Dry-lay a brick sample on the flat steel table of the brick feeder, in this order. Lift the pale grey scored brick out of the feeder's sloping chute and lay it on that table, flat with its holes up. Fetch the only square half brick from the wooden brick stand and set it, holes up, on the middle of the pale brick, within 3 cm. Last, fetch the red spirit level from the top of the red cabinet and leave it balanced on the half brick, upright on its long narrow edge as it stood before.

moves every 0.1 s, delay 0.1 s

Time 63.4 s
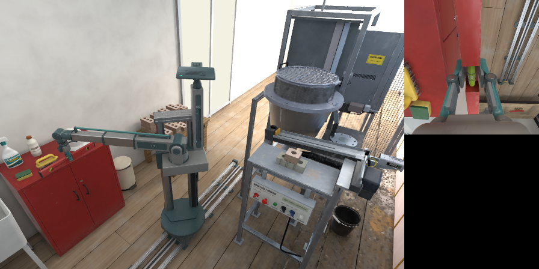C533 R241778599501600500586499449022e263724601

R553483461499495500500
R553484460499495500500
R554485461500494500500
R555486461500494499500
R555486461500494499500
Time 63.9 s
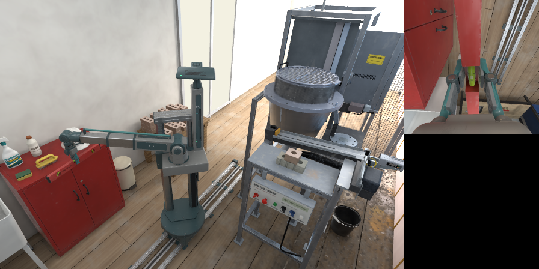C533 R265771582501600500590499456022e286718586

R555487461499494499500
R553488463499494500500
R549489466500494500500
R541491471500495500500
R532494478
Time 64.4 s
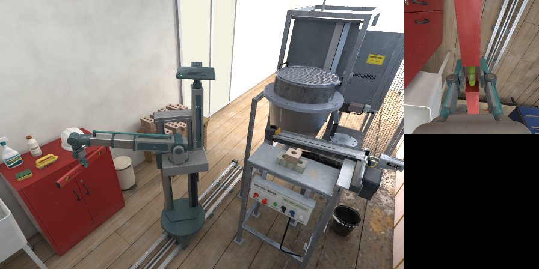C533 R288766567501600500593499465022e309714573

R520496487499498499500
hold
hold
R500498500500500500500
hold
hold
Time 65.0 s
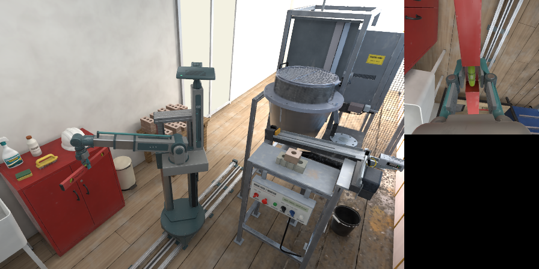C533 R294765562502600499594498467022e317713568

hold
R508498494
R517497488500499500500
R531494479500497500500
R542493472500495500500
R551492467500494500500
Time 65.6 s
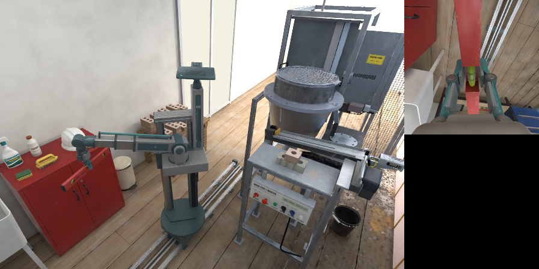C533 R299765559502600499595498468022e322713565

R556492464500493500500
R558492463499493500500
R558493462499493500500
R558494462499493499500
R559494463500493499500
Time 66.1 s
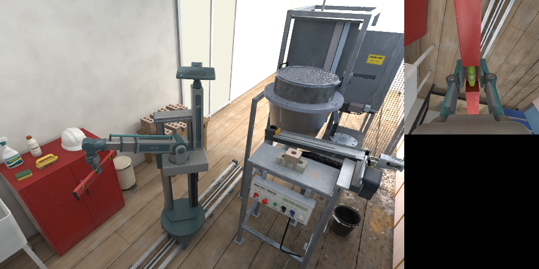C533 R323762544501600499597498477022e344711553

R559494464500493499500
R560495464499493500500
R560495464499493500500
R560496465499493500500
R560496466499493499500
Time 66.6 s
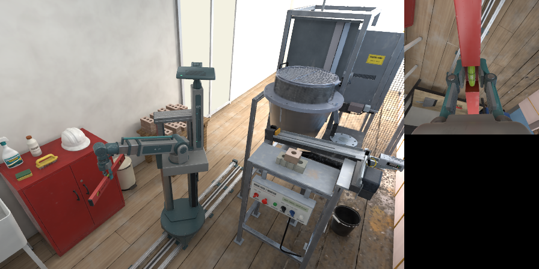C533 R349760528502600500599498488022e368710541

R561496466499493499500
R561496466499493499500
R562496467499493500500
R562496468499493500500
R563496469499493499500
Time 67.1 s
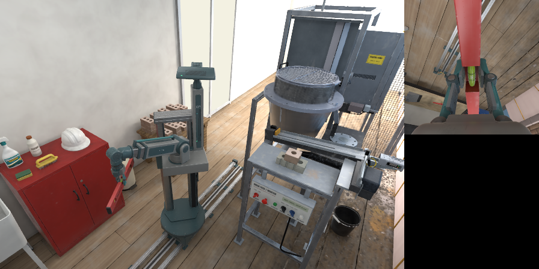C533 R375759514502600499600498498022e390710531

R563495470498493499500
R563494471498493499500
R564493472498493499500
R565492474499493499500
R565492475498493499500
